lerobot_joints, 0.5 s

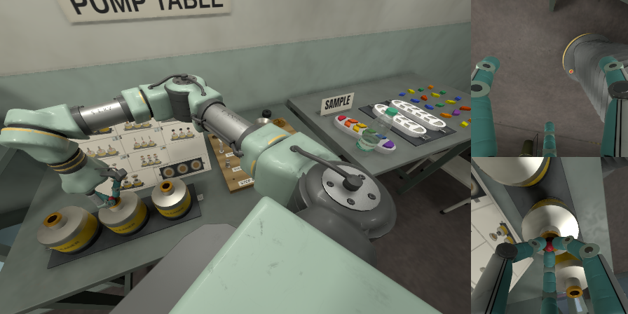R joints 89 15 -88 91 -128 113 121, 502 -17 127, 0 0 -100, -14 99 0, 11, tips 0 -14 147, 12 6 147, -12 7 147. L joints 98 84 -83 135 -122 125 -63, 301 384 188, 0 0 -100, 33 -95 0, 142, tips 0 82 147, 71 -41 147, -71 -41 147. Torso joints 447. Base. Head -50 48. Camera 76 -58 568, 43 -52 -74, -77 -64 0
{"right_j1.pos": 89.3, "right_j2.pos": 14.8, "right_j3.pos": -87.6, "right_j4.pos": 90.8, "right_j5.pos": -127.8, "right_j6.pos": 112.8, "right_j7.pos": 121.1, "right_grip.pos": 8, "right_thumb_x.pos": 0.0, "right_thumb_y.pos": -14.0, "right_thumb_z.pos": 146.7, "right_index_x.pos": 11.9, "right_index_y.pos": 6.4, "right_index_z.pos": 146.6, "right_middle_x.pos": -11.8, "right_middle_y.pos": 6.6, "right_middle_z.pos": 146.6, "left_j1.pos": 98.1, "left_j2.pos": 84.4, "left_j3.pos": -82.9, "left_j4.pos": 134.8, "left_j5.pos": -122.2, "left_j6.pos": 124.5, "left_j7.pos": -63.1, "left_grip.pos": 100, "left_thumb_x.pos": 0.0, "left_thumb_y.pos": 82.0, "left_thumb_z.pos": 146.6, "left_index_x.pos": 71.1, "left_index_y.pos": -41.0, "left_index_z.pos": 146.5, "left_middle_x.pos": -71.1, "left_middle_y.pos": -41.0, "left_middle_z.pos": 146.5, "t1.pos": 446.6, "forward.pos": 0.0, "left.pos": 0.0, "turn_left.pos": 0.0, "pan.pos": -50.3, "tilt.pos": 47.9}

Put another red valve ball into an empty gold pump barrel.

{"right_j1.pos": 89.3, "right_j2.pos": 14.8, "right_j3.pos": -87.6, "right_j4.pos": 90.8, "right_j5.pos": -127.8, "right_j6.pos": 112.8, "right_j7.pos": 121.1, "right_grip.pos": 20, "right_thumb_x.pos": 0.0, "right_thumb_y.pos": -22.9, "right_thumb_z.pos": 146.8, "right_index_x.pos": 20.0, "right_index_y.pos": 11.1, "right_index_z.pos": 146.9, "right_middle_x.pos": -19.8, "right_middle_y.pos": 11.4, "right_middle_z.pos": 146.8, "left_j1.pos": 98.1, "left_j2.pos": 84.4, "left_j3.pos": -82.9, "left_j4.pos": 134.8, "left_j5.pos": -122.2, "left_j6.pos": 124.5, "left_j7.pos": -63.1, "left_grip.pos": 100, "left_thumb_x.pos": 0.0, "left_thumb_y.pos": 82.0, "left_thumb_z.pos": 146.6, "left_index_x.pos": 71.1, "left_index_y.pos": -41.0, "left_index_z.pos": 146.5, "left_middle_x.pos": -71.1, "left_middle_y.pos": -41.0, "left_middle_z.pos": 146.5, "t1.pos": 446.6, "forward.pos": 0.0, "left.pos": 0.0, "turn_left.pos": 0.0, "pan.pos": -50.2, "tilt.pos": 47.9}
